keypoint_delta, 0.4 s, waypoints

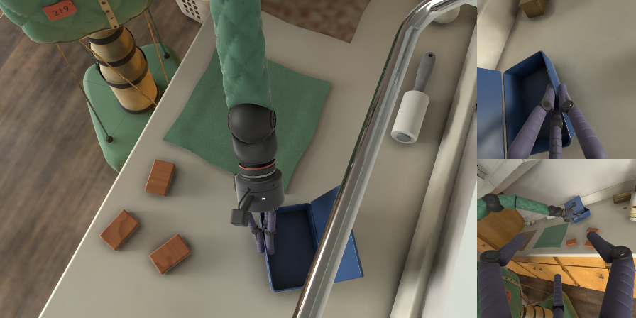R -482 506 241, 98 18 0, 2 -10 -99, 102. L 39 763 100, 11 64 -76, -99 1 -14, 7. Camera 802, -2 94 34, 100 2 0

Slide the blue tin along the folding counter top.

R500500500500500500500500500 L505499524472500504457500494
